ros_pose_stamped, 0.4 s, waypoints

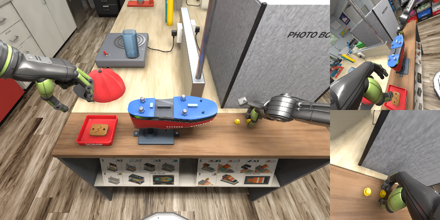R 503 -358 835, -1 1 -100, 94 -35 -1, 28, tips 14 26 125, 24 68 125, 6 68 125, -10 40 66, -21 39 59. L 375 223 1090, 1 -3 -100, -64 77 -3, 44, tips 15 -18 124, 24 -76 126, 6 -77 125, -10 -40 66, -22 -39 59. Base. Head 0 50. Camera 98 0 1387, 64 0 -77, 0 -100 0
right_pose: {position: {x: 0.5031, y: -0.3575, z: 0.8348}, orientation: {x: -0.820, y: -0.572, z: 0.001, w: 0.005}}
right_gripper: {position: 0.0276}
right_thumb: {thumb_x: 0.0144, thumb_y: 0.0257, thumb_z: 0.1247}
right_index: {index_x: 0.0235, index_y: 0.0681, index_z: 0.1255}
right_middle: {middle_x: 0.0062, middle_y: 0.0684, middle_z: 0.1254}
right_ring: {ring_x: -0.0099, ring_y: 0.0404, ring_z: 0.0662}
right_little: {little_x: -0.0212, little_y: 0.0395, little_z: 0.0594}
left_pose: {position: {x: 0.3747, y: 0.2226, z: 1.0904}, orientation: {x: -0.342, y: 0.939, z: -0.017, w: 0.001}}
left_gripper: {position: 0.0438}
left_thumb: {thumb_x: 0.0151, thumb_y: -0.0177, thumb_z: 0.1243}
left_index: {index_x: 0.0239, index_y: -0.0762, index_z: 0.1257}
left_middle: {middle_x: 0.0060, middle_y: -0.0767, middle_z: 0.1252}
left_ring: {ring_x: -0.0096, ring_y: -0.0399, ring_z: 0.0661}
left_little: {little_x: -0.0215, little_y: -0.0388, little_z: 0.0594}
base: {forward: 0.0000, left: 0.0000, turn_left: 0.000}
head: {pan: -0.001, tilt: 0.872}

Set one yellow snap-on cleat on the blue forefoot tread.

right_pose: {position: {x: 0.5031, y: -0.3575, z: 0.8327}, orientation: {x: -0.818, y: -0.576, z: 0.001, w: 0.005}}
right_gripper: {position: 0.0168}
right_thumb: {thumb_x: 0.0154, thumb_y: 0.0316, thumb_z: 0.1246}
right_index: {index_x: 0.0235, index_y: 0.0630, index_z: 0.1255}
right_middle: {middle_x: 0.0062, middle_y: 0.0633, middle_z: 0.1253}
right_little: {little_x: -0.0218, little_y: 0.0396, little_z: 0.0589}
left_pose: {position: {x: 0.3755, y: 0.2225, z: 1.0901}, orientation: {x: -0.342, y: 0.939, z: -0.016, w: 0.001}}
left_gripper: {position: 0.0440}
left_thumb: {thumb_x: 0.0152, thumb_y: -0.0175, thumb_z: 0.1243}
left_index: {index_x: 0.0239, index_y: -0.0763, index_z: 0.1257}
left_middle: {middle_x: 0.0059, middle_y: -0.0768, middle_z: 0.1251}
left_ring: {ring_x: -0.0096, ring_y: -0.0398, ring_z: 0.0655}
left_little: {little_x: -0.0214, little_y: -0.0389, little_z: 0.0595}
base: {forward: 0.0000, left: 0.0001, turn_left: 0.000}
